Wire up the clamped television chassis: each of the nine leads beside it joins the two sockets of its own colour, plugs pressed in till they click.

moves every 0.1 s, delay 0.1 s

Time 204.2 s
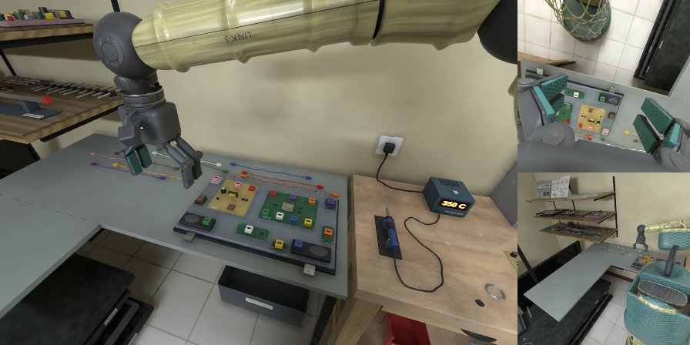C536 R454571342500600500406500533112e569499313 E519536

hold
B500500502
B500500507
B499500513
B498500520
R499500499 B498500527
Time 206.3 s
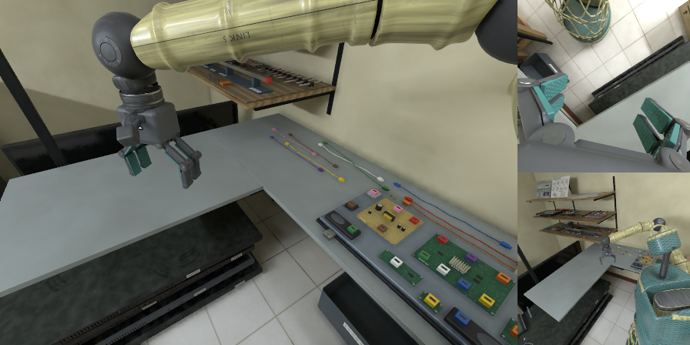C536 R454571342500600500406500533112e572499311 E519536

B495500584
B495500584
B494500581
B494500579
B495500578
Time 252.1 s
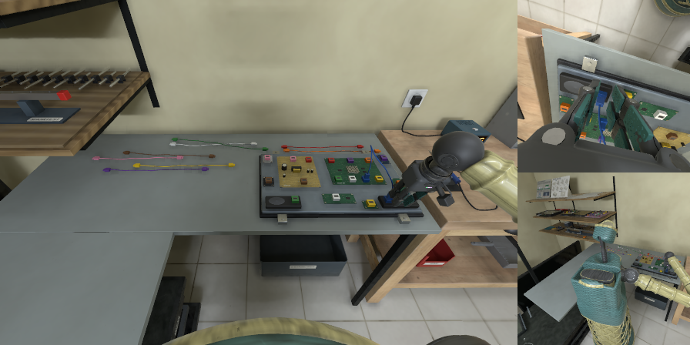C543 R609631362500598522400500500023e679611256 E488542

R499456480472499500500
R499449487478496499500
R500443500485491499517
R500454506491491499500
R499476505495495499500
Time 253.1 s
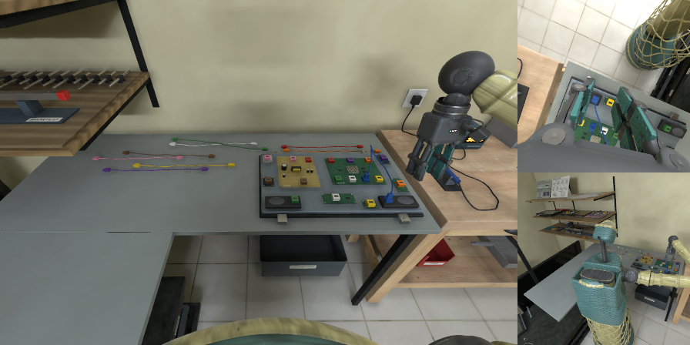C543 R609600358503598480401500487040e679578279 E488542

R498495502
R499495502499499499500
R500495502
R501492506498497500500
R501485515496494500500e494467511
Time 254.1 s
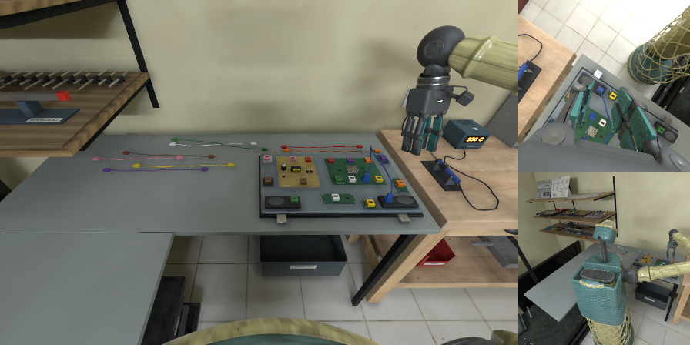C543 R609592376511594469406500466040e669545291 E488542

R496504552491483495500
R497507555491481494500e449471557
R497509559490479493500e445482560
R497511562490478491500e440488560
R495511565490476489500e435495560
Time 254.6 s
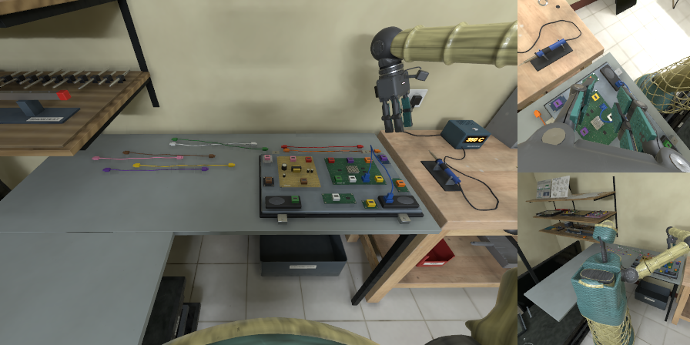C543 R609594406533584458423499437040e643522320 E488542

R493515564491475488500e436504556
R493520562492475487500e439512550
R495529559493475486500e443520545
R495539555494476486500
R495548547495477487500
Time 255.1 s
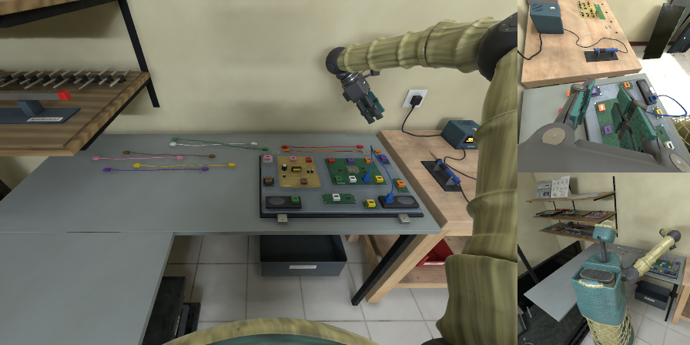C543 R607605440568566467457499410040e609526350 E488542

R494554540497477487500
R497557533498479487500
R500557528499482489500
R506552519500485492500e486529513
R511543510500488494500e498524507
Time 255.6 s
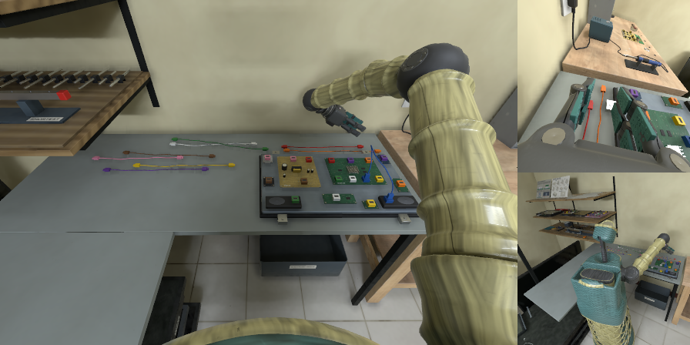C543 R607632460588547492492499400040e586542365 E488542

R514533502500492496500e504518504
R513526499500496498500e505514502
R508516499
R503507499500499500500
R500500499
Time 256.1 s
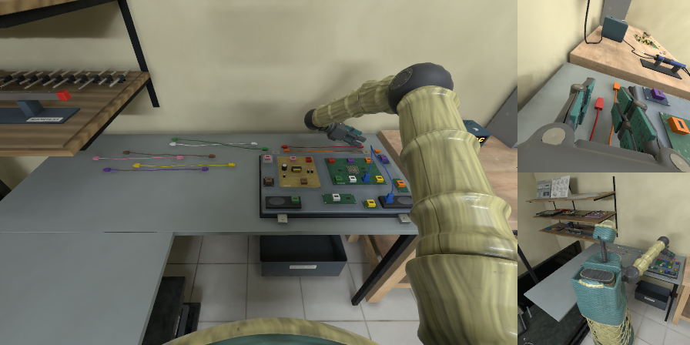C543 R613646462591542501501499400040e586552367 E488542

hold
hold
hold
hold
hold
R500499499
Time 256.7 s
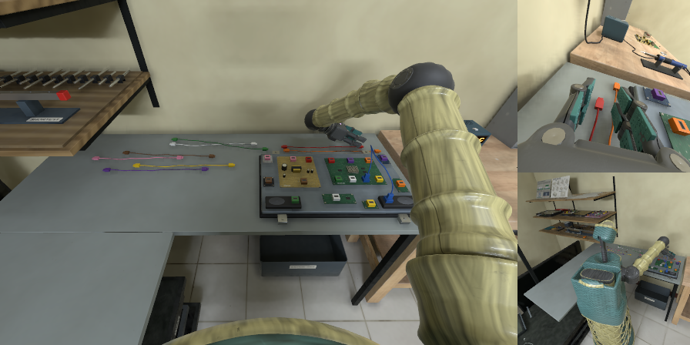C543 R613646462591542501502499400040e586551367 E488542

hold
hold
hold
R500500499501500500500
R501502500501501500500
R502503500501501500490
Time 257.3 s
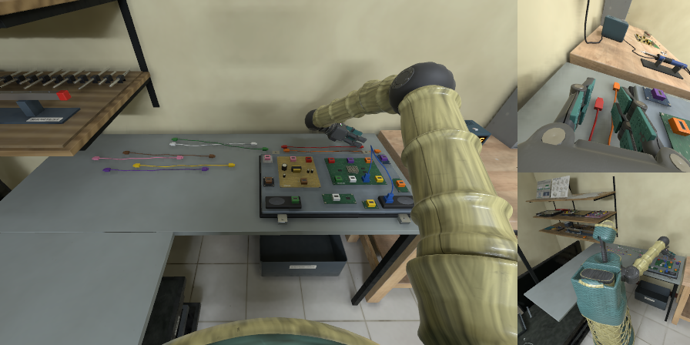C543 R613646462591542501502499400040e587551367 E488542

R502504500
R503504500500500500484
R503504500
R502504499
R502505499
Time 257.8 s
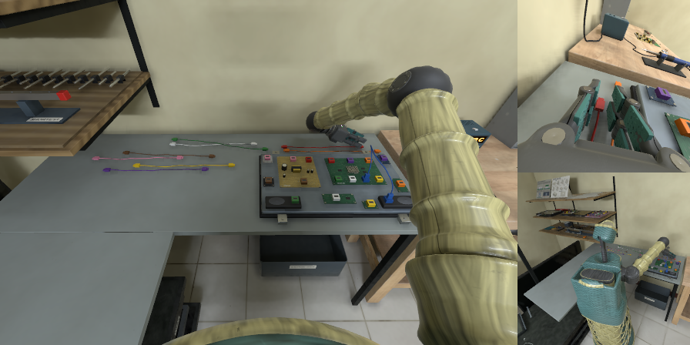C543 R615649462591542501501500400023e587553367 E488542

R503504500
R503504500
R503504500
R503504499
R499499499
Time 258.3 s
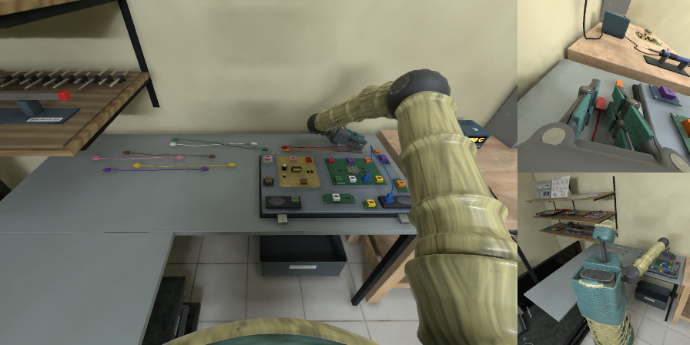C543 R616651462591542501501500400024e587555368 E488542

R499499500
hold
hold
hold
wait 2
R500499499500500500476
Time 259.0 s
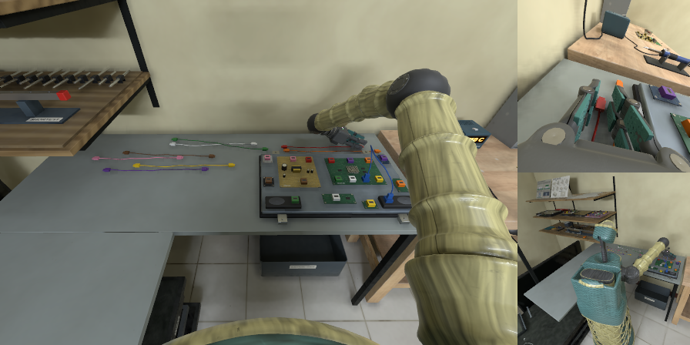C543 R616651462591542501501500400024e587555368 E488542

hold
hold
hold
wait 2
R502484500500501500500
R504468499500502502500
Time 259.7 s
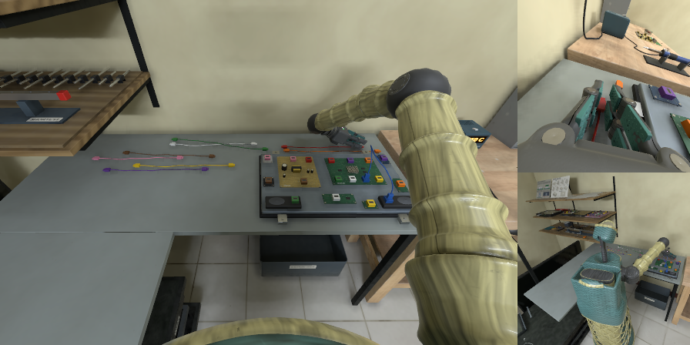C543 R616650462591542501501500400015e587555368 E488542

R503458494501509509500e518476489
R502455489502516516500e524479488
R501458487503520519500e525482487
R498464486504521520500e525486487
R497468483506521520500e529487485
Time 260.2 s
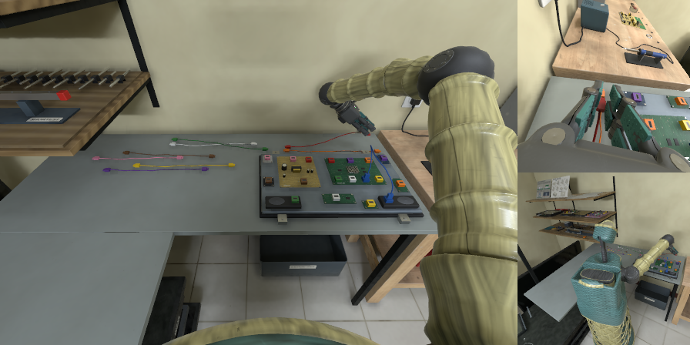C543 R617629457576562483477501403015e596543362 E488542

R497470481507522520500
R496473479509521519500
R493477479510521519500
R488484478511521518500
R483491477513521517500
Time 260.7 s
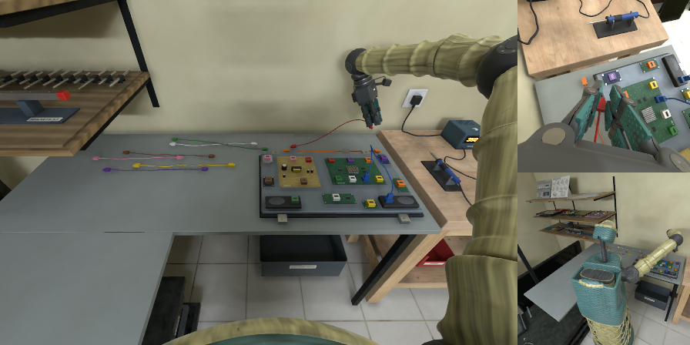C543 R614615447540588473441501419015e614534351 E488542

R478497478515522515500e546498466
R476500478515522515500
R474504479516521514500
R472506480517521512500
R469507480519521510500e538508465
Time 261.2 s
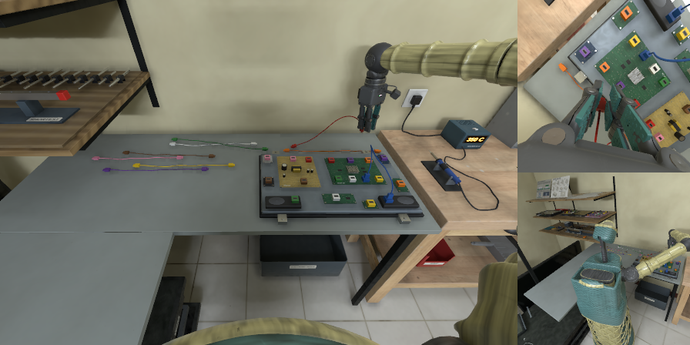C543 R602615436508599491414502449015e637532333 E488542

R468509480520521509500e535511466
R466511480520520508500e528510471
R463514480520520506500e521508477
R462520481520519504500
R465527483518517503500
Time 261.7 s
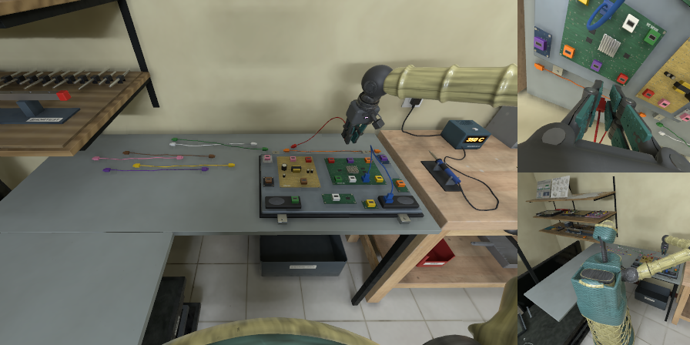C543 R584621425499596528401503486015e653536317 E488542

R476530488511511502500
R487532494504504501500e497507508
R495529498e498509508
R499523499
R500511499
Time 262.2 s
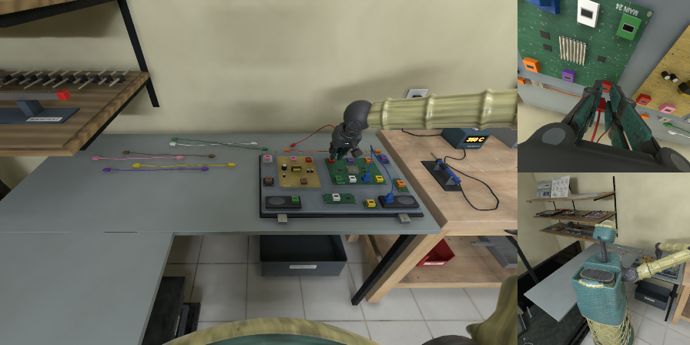C543 R575637421502591541400502500015e653539318 E488542

R499503499
hold
hold
hold
hold
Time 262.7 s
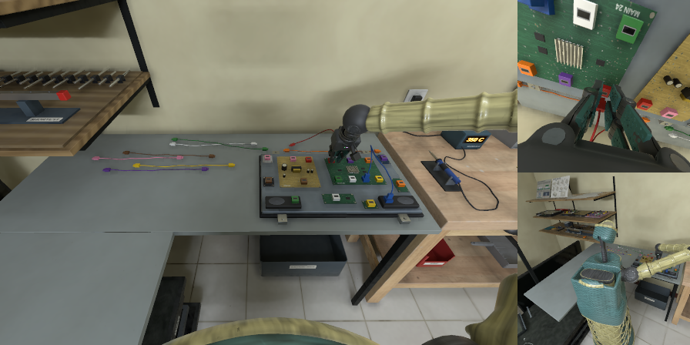C543 R575639421502591541400502500015e652539319 E488542

hold
hold
hold
hold
hold
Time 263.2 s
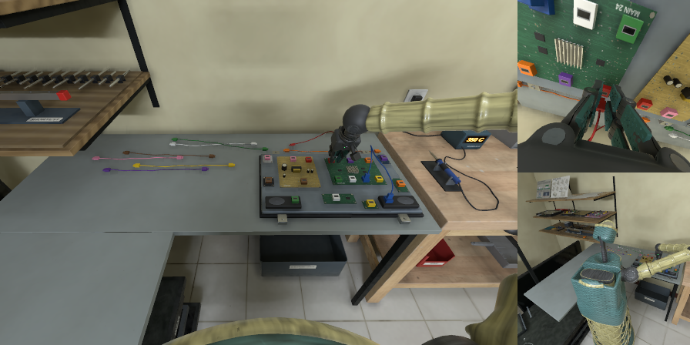C543 R575639421502591541400502500015e652539319 E488542

hold
hold
hold
hold
hold
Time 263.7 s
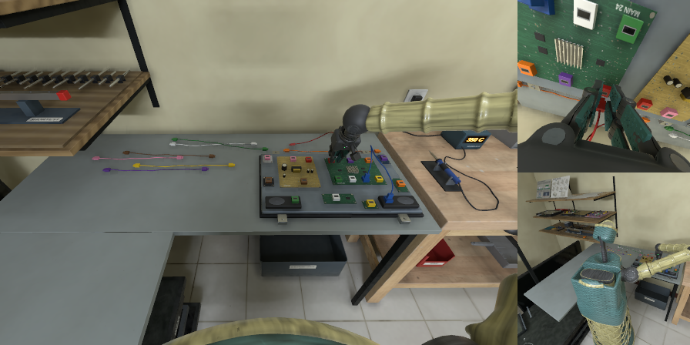C543 R575639421502591541400502500015e652539319 E488542

hold
hold
hold
hold
R499500499
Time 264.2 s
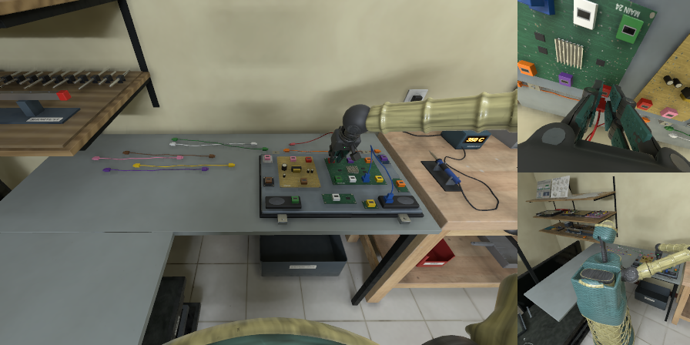C543 R575639421502591541400502500015e652539319 E488542

R499502499501501500500
R499504499
R499504499
R499504499
R499505499
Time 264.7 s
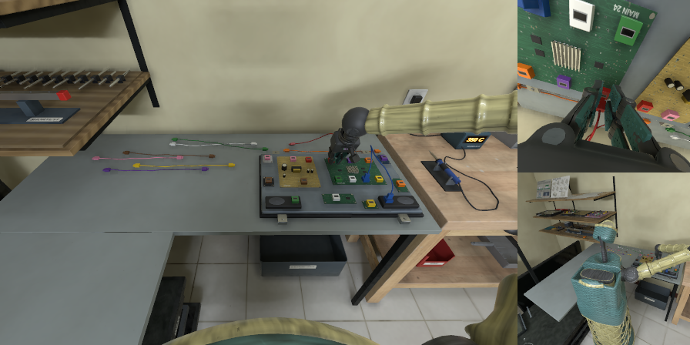C543 R575641421502591542400502501015e652540320 E488542

R500505500
R500505500
R500506500
R500508500
R500509500
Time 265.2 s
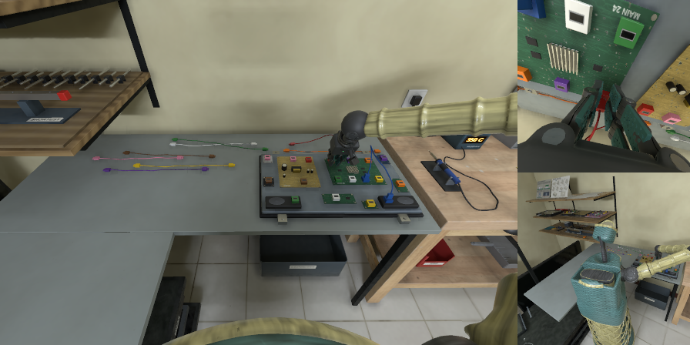C543 R575643421502590543400502501015e652540321 E488542

R500511500
R500513500
R500514500
R500501501500500500500
R500500501498500500500
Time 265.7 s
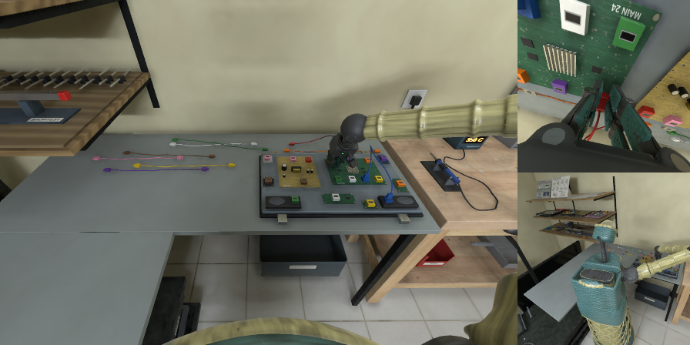C543 R575644421502590544400502501015e652541321 E488542

hold
hold
hold
hold
R500501500499499500500
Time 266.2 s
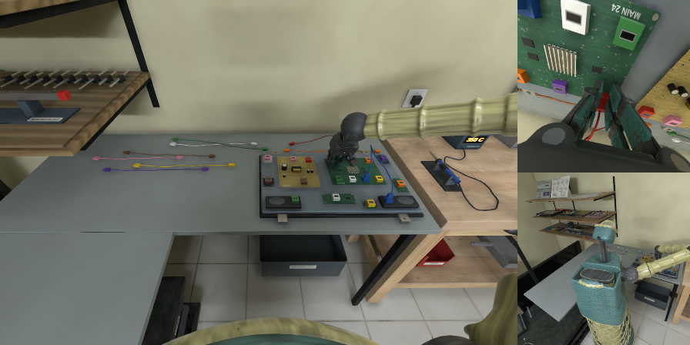C543 R575644421502590543400502501015e652540321 E488542

hold
hold
hold
hold
hold
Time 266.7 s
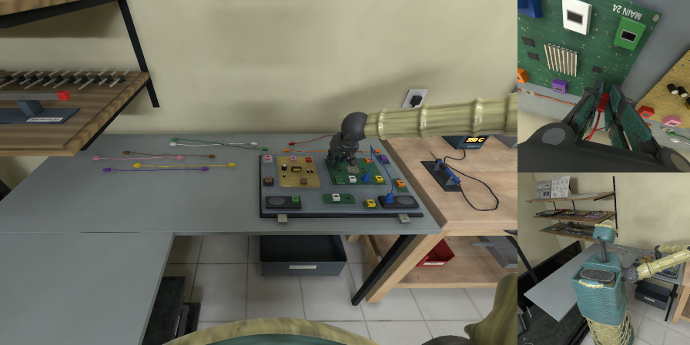C543 R575644421502591542400502500015e652540321 E488542

hold
hold
hold
hold
hold
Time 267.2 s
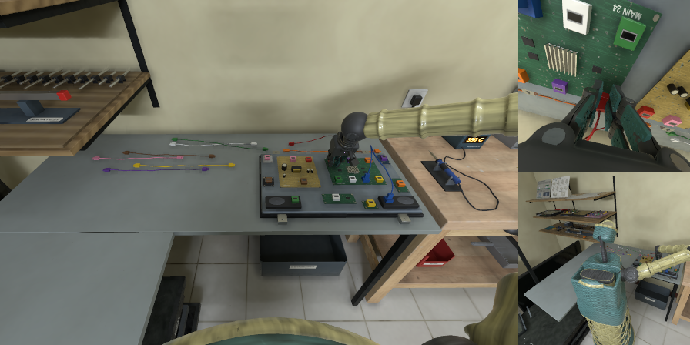C543 R575644421502591542400502500015e652540321 E488542

hold
R500501500499500500510
R500501500499500500508
hold
hold
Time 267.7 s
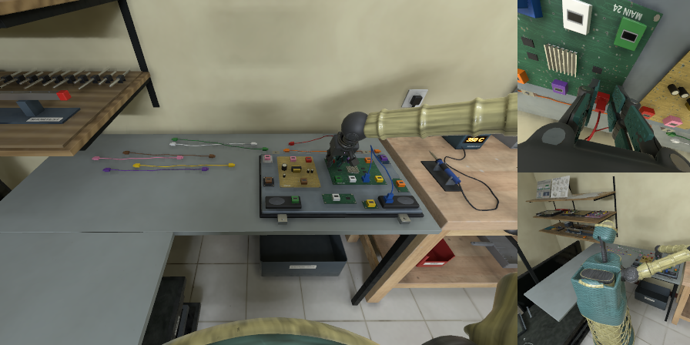C543 R575644421502591542400502500023e652540321 E488542

R499499499
R499489495496501500500
R500477489489501500500
R500468485482500500500e494485499
R499466483475500500500e488484506
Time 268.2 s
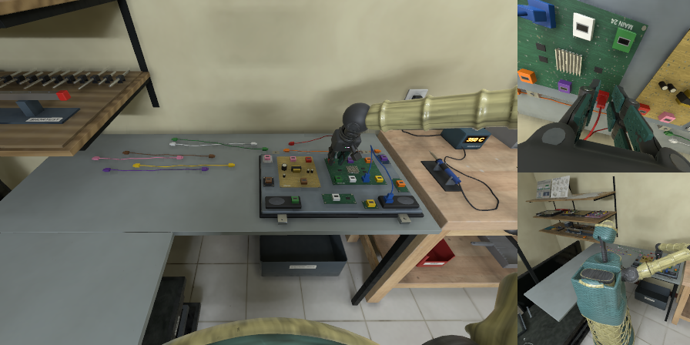C543 R575638418502595531400502501023e651538320 E488542

R497463484472501500500e482482512
R494460485472502500500e478481516
R487464501480510501500
R480475524491521501517
R478486536497528500500
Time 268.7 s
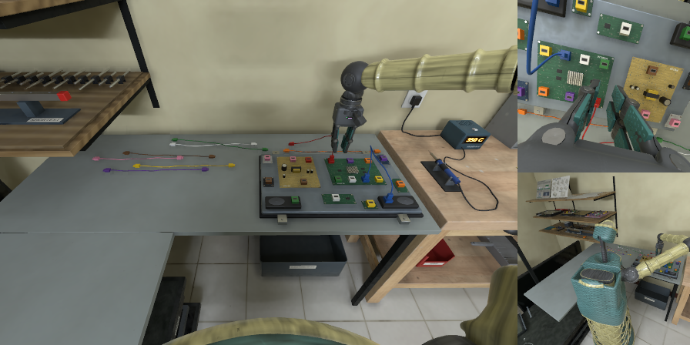C543 R572619415500600490401501512023e642529326 E488542

R480492537499530500500e469493524
R482494534501530501500e473496520
R484495532501530501500e473496519
R484496532500530500500e473497518
R483497533500530501500e473499518
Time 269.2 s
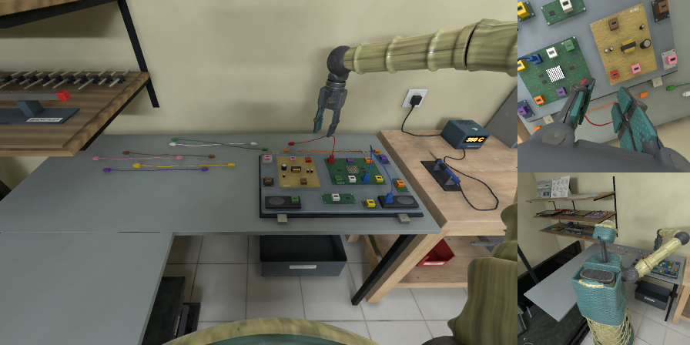C543 R562615434494599490423502564040e624524339 E488542

R485498533498529504500e478506517
R489499531495528509500
R491503531494526514500
R492506530495525516500
R494511528495523519500
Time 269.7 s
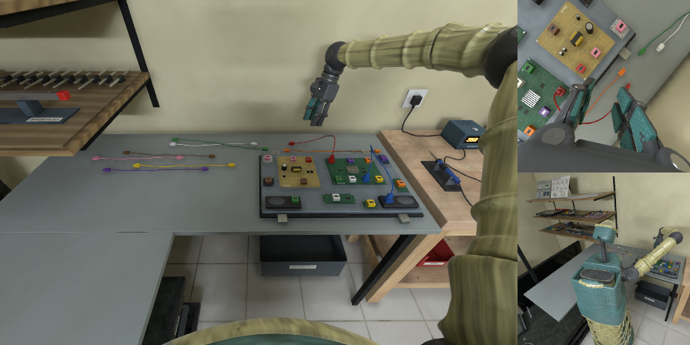C543 R555615451474596489466502594040e613529349 E488542

R495515525496521521500e514537506
R497523522497518524500e520545504
R499529519498512527500e521553503
R499535517499507529500e512553506
R498537515500503529500e499550511
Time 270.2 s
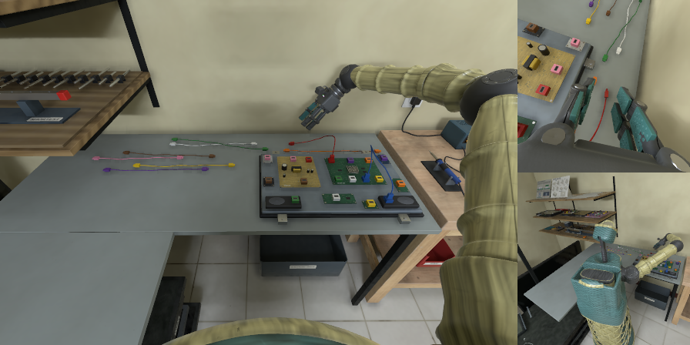C543 R553627464434575495496503600040e618550354 E488542

R493537511501501526500e494551511
R489535506501501522500e495550507
R488530501501501516500
R489523499501500509500
R491512499
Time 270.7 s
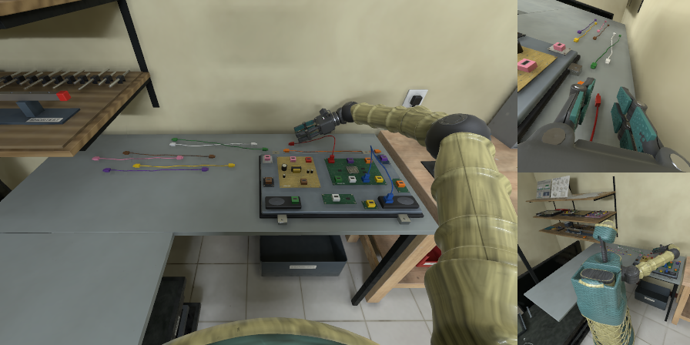C543 R548646468410544497497502600040e615576358 E488542

hold
hold
R500500499
hold
R499500499
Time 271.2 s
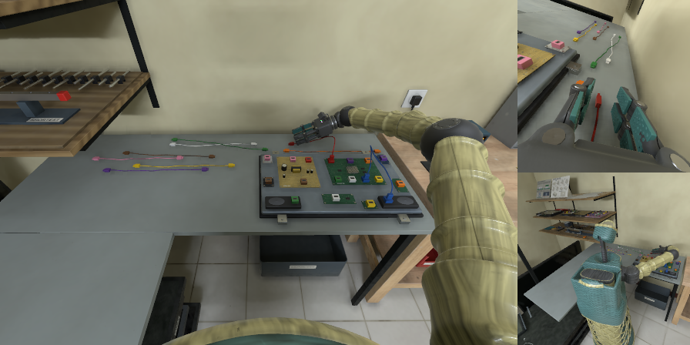C543 R547648469410543497497501600040e614579359 E488542

hold
hold
hold
R498500499500498500500
R496501499500494501500
R494502499500492501500
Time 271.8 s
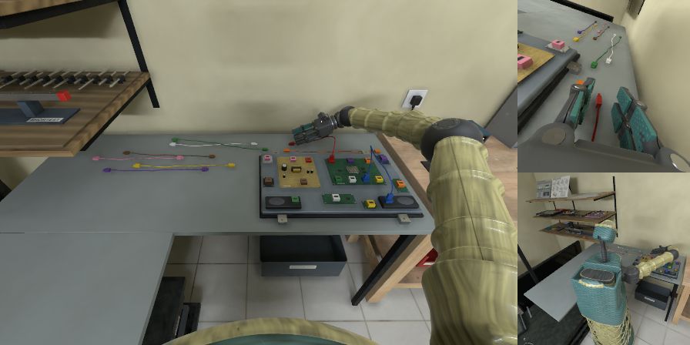C543 R546648468410543496496501600040e613579360 E488542

R494503498500492500490
R495502498500494500500
R496503498500498500484
R496504499
R497504499
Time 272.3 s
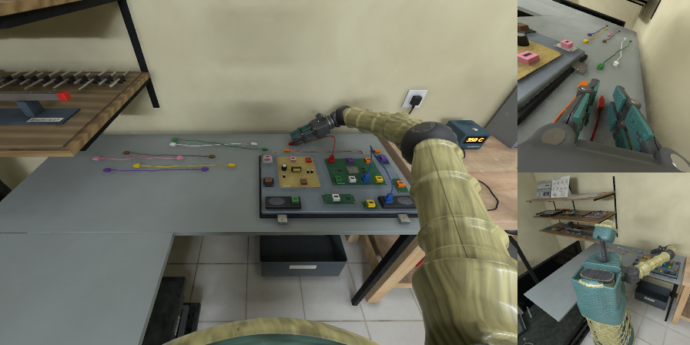C543 R544650468410542486485501599023e605584363 E488542

R496504499
R496504499
R496504499
R499499499
R500499500
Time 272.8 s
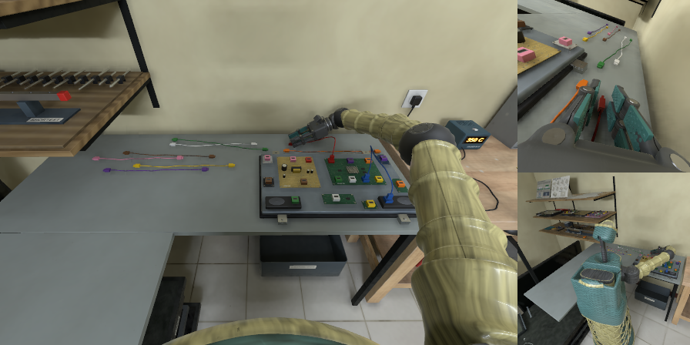C543 R543652468410542486485501599023e604585364 E488542

hold
hold
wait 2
R500500499
R500500499500500500476
hold
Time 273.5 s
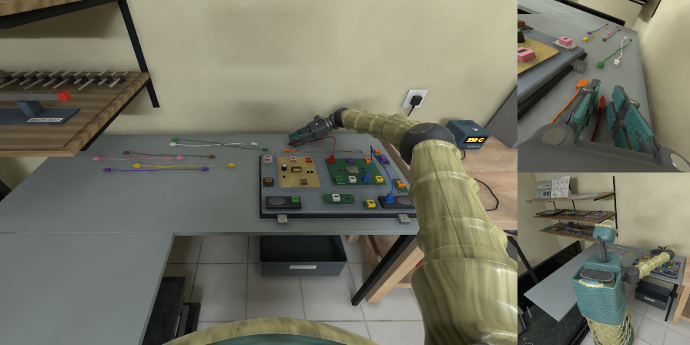C543 R543651467410542486485501599024e604585364 E488542

hold
hold
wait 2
R504484495501500499500
R510469491501500497500
R518460487502501491500e533460484
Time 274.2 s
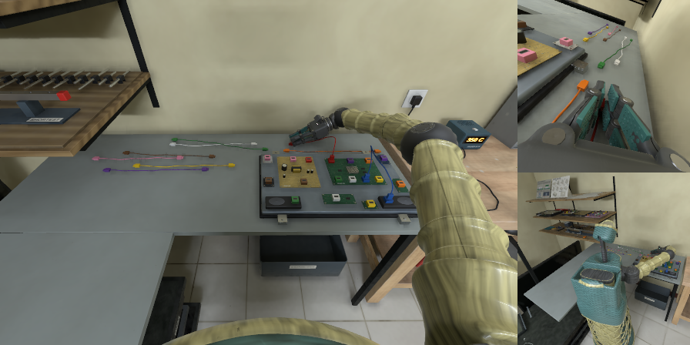C543 R543650466410542486485501599009e607582362 E488542

R523461485502501484500e532452481
R525462486502501480500e526447479
R524466486502502477500
R523468485503502476500
R517469482502501476500
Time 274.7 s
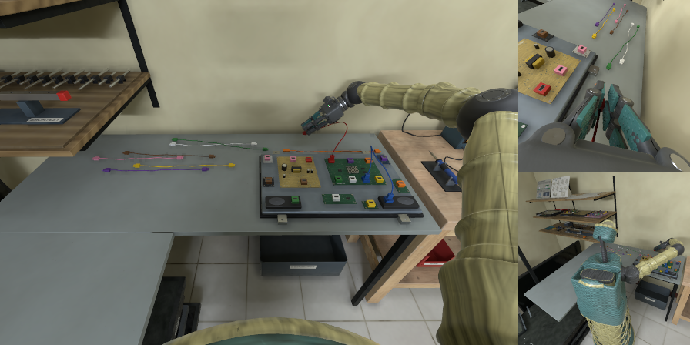C543 R555630459426566491489501599009e622556352 E488542

R510469480502501476500
R504469479502502476500
R497469475502502475500e485441483
R490469471501502473500e474439484
R481470467501503470500e459434486
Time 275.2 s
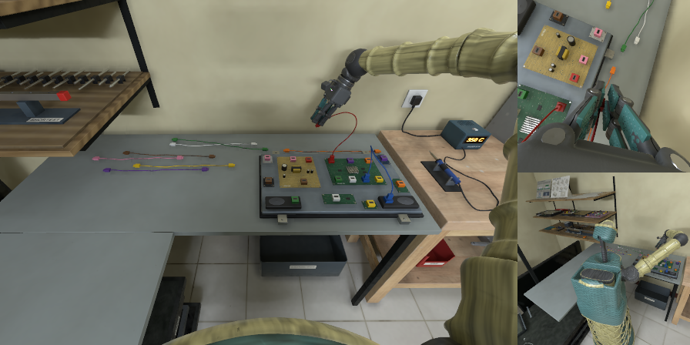C543 R560614448461592497492500600009e622526342 E488542

R475473464501503468500
R475494466501503469500
R478519470500503470500
R485541480499502472500e423484516
R491555492499502475500e425505526
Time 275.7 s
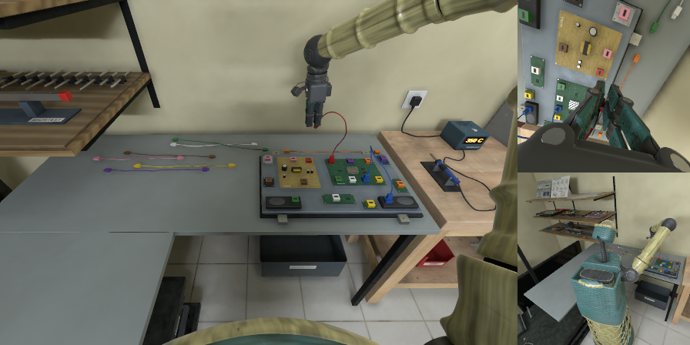C543 R550608431515599500498500600009e592496338 E488542

R495556499500502482500e441517527
R497546500501501490500e464519521
R499534499e483516515
R501526499500500499500e493513511
R500517500
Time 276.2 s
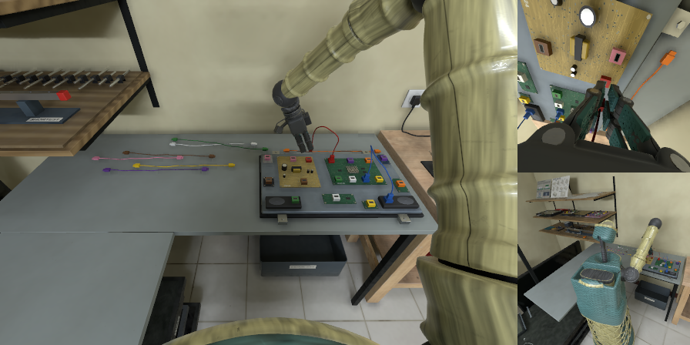C543 R548633429542591499501501600009e566502349 E488542

R499507500
hold
hold
hold
hold
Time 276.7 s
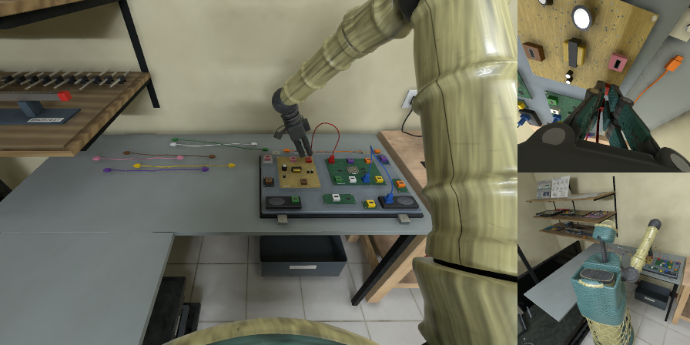C543 R548638429542591499501501600009e565504351 E488542

hold
hold
hold
R499501499
R499503499501500501500
R499505499
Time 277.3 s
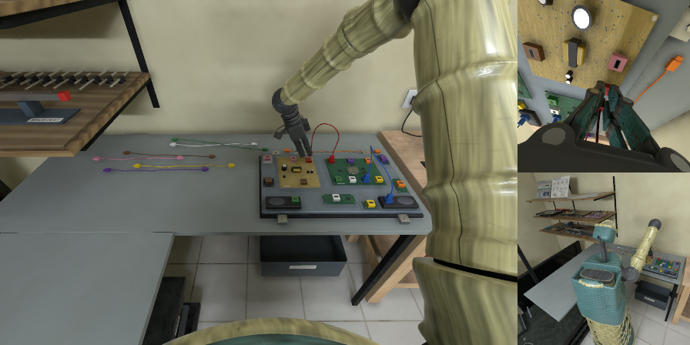C543 R548638428542591499501501600009e565504351 E488542

R500505500
R500505500
R499505500
R499505499
R500505499
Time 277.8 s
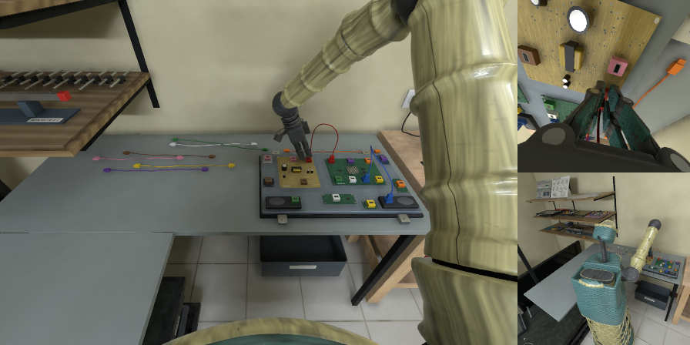C543 R547641428541591499501500600009e564506352 E488542

R500506499
R500507499
R500509499
R500511499
R500512500
